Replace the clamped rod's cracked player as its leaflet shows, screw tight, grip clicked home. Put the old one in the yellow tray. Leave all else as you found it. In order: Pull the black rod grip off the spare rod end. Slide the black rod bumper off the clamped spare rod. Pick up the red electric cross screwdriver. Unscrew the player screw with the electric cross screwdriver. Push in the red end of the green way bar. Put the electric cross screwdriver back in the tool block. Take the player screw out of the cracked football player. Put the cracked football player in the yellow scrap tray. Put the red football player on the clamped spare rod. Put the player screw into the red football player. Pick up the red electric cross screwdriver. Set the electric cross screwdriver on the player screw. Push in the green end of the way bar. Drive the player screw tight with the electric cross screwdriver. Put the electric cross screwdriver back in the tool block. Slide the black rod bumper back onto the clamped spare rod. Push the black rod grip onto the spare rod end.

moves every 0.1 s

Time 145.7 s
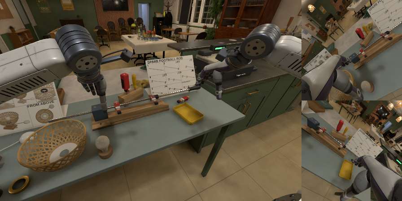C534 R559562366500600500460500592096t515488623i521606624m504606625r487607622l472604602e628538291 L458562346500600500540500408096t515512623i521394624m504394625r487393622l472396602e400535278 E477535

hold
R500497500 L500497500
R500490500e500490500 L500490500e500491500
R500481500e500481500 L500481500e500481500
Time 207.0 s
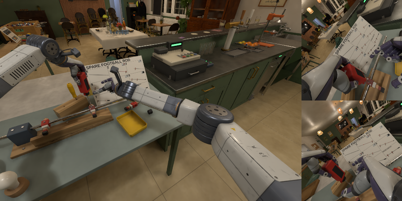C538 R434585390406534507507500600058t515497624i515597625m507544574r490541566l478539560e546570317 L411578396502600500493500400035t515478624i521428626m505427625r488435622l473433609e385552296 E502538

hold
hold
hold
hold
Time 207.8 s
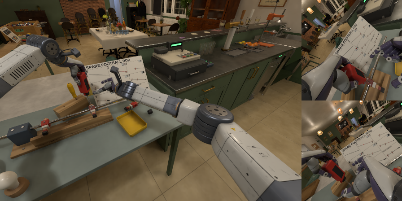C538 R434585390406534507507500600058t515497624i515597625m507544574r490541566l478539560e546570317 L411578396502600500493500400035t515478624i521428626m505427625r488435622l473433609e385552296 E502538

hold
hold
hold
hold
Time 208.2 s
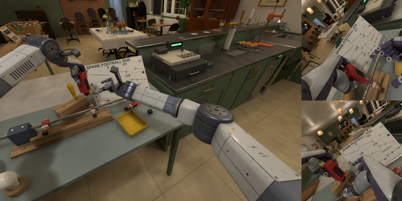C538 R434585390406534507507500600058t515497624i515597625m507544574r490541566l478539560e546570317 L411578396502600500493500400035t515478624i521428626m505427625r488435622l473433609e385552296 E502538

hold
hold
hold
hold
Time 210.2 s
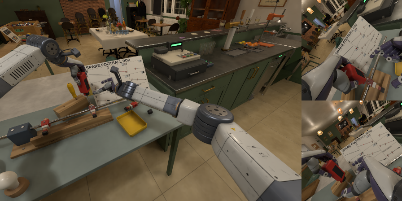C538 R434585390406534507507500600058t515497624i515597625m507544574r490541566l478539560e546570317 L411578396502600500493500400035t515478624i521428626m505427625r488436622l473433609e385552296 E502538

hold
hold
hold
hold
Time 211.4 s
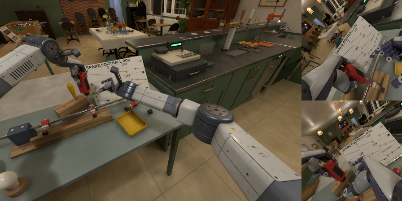C538 R434585390406534507507500600058t515497624i515597625m507544574r490541566l478539560e546570317 L411578396502600500493500400035t515478624i521428626m505427625r488436622l473433609e385552296 E502538

hold
hold
hold
hold
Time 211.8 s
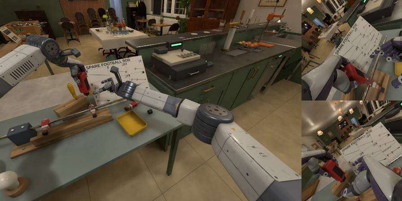C538 R434585390406534507507500600058t515497624i515597625m507544574r490541566l478539560e546570317 L411578396502600500493500400035t515478624i521428626m505427625r488436622l473433609e385552296 E502538

hold
hold
hold
hold
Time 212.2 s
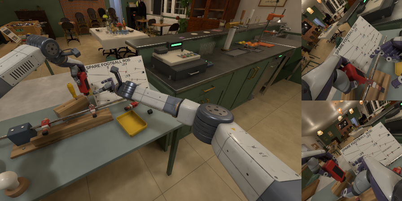C538 R434585390406534507507500600058t515497624i515597625m507544574r490541566l478539560e546570317 L411578396502600500493500400035t515478624i521428626m505427625r488436622l473433609e385552296 E502538

R509503501t500512500i500488500 L499506501
R519505501 L498503501
R530507501500500498500t500511500i500489500 L499498501
R533508501501499495500t500510500i500490500e533494502 L500492500
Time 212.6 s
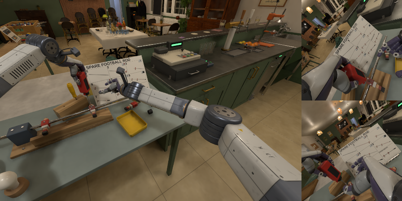C538 R441586390406535507507500600041t515508625i515585625m507544574r490541566l478539560e553571317 L410578396501600499493500400035t515478624i521428626m505427625r488435622l473433609e385552295 E502538

R531509499501497491500t500503500i500495500e530479504 L498483500500498500500
R525508498501496487500t500503500i500495500 L495476499500495500500
R518507497501495483500t500502500 L489475499500491500500
R512507498501495480500 L483481500500487500500
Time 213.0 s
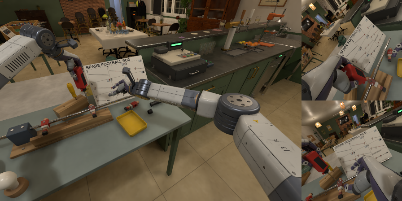C538 R451590389414551503502497600032t515514625i515578626m507544574r490541566l478539560e561562319 L408570396502600499501499400035t515478624i521428626m505427625r488435622l473433609e386549296 E502538

R509508498501495479500t500499500i500499500 L477489501500482500500
R507508498501494478500t500504499i500494499l501500499 L474496501500480500500
R507508497500494478500t500500499i500499500l501500500 L473498500500479501500
R507507498501494478500t500502500i500501500 L472498500500478501500
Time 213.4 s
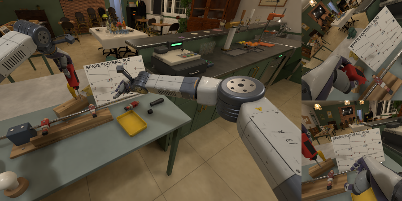C538 R455594389432573498494497600029t515516624i515575625m507544574r490541566l479539559e559549319 L398569396502600500527499404035t515478624i521428626m505427625r488435622l473433609e386547295 E502538

R507508497501495479500 L473499500500478501500
R507509497501495479500 L473500501500478500500
R506509497501495479500i500501500e485501500 L473500501500478500500e503494501
R506509498501494479500e485509500 L473499501500478500500
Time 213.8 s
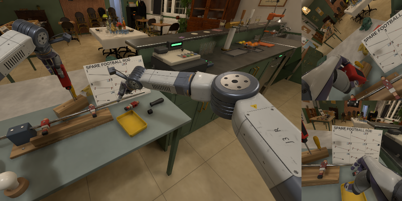C538 R458598388451587496487497599029t515516624i515577625m507544574r490541566l479539559e553546319 L389569396502600500551499414035t515478624i521428626m505427625r488435622l473433609e387546296 E502538

R506508498502493480500e486512500 L473498500500478501500
R506507498502491482500e488511499 L474499501500478501500
R505505498503488486500e492510500 L473501501500479501500
R504504498504485489500e498511500 L472503504500481500500
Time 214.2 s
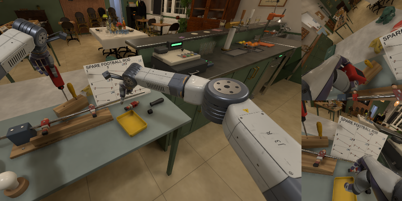C538 R461601387476597495472498596030t515516624i515577625m507544574r490541566l479539559e549550318 L377569396501600500575499434035t515478624i521428626m505427625r488435622l473433609e390543299 E502538

R504503499505482491500e501509500 L470509507500485500500
R503501499505481493500 L469516512500489501500
R503501499505480494500 L472523513500493501500
R503500499505480494500 L477523513
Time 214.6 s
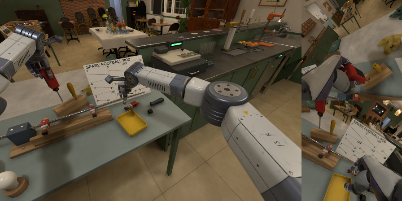C538 R463601387486599497449496586030t515516624i515577625m507544574r490541566l479539559e549552319 L366575400501600500584499446035t515478624i521428626m505427625r488435622l473433609e397544305 E502538

R503500498505480494500 L486519509
R503500497505480494500 L493512505
R503501497505479494500 L498505501t505462486i499528490r500500499
R503501498504479494500
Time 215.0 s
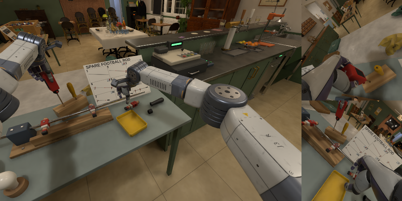C538 R464602386495600501428496569030t515516624i515577625m507544574r490541566l479539559e550554319 L363580402501600501584499446035t516478624i521428626m505428625r488436621l473433609e402545308 E502538

R503501498504480494500e497499499
R503500498505481494500
R503500498505482495500
R503501498504484496500
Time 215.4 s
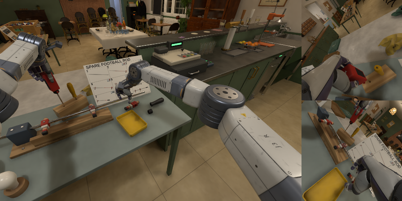C538 R466602386501600506413498549030t515516624i515577625m507544574r490541566l479539559e548555318 L363580402501600501584500446035t516479624i521428625m505428625r488436621l473433609e401545308 E502538

R502501499502488497500
R501500499502492497500
hold
hold
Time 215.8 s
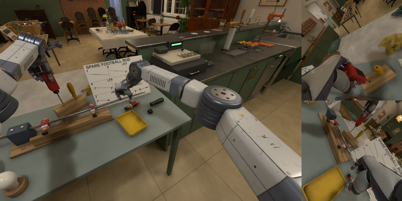C538 R466602386504600509408500540030t515516624i515577625m507544574r490541566l479539559e547555318 L363580402501600501584499446035t516479624i521428625m505428625r488436621l473433609e401545308 E502538

hold
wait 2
L500499500
L500500500
L501502499t503460485m500514495r500499501
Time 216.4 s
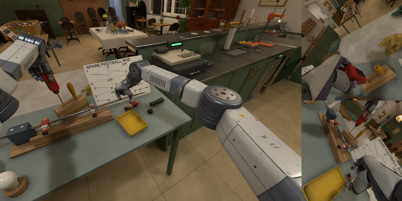C538 R466602386504600509408500540030t515516624i515577625m507544574r490541566l479539559e547555318 L363581402501600501584499446035t516479624i521428625m505428625r488436621l473433609e402546308 E502538

L501505499
L500509499499499500500
L499513499
R501500500 L500521499
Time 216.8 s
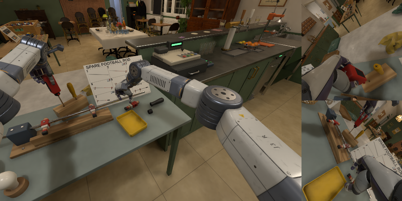C538 R466602386504600509408500540030t515516624i515577625m507544574r490541566l479539559e547555318 L363585402501600500584499446035t515479624i522428625m505428625r488435622l473433609e401547308 E502538

L501528499
L500533499
L500530500
L500522500
